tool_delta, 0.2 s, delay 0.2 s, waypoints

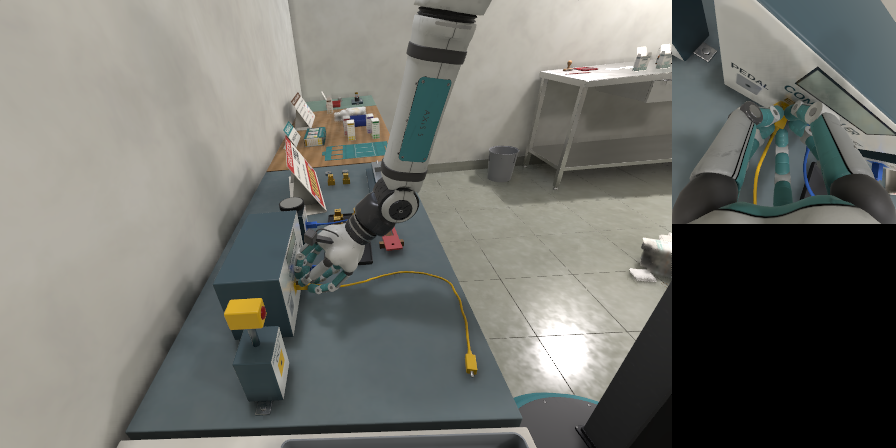R -105 431 506, -73 68 2, 24 23 94, 19, tips 0 -14 147, 14 -4 146, 8 11 147, -16 17 150, -22 -3 149. Camera 503, -5 52 85, 99 10 0

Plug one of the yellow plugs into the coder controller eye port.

R500500500501503499498t500493500i507498500m504506500r515492491l514496492
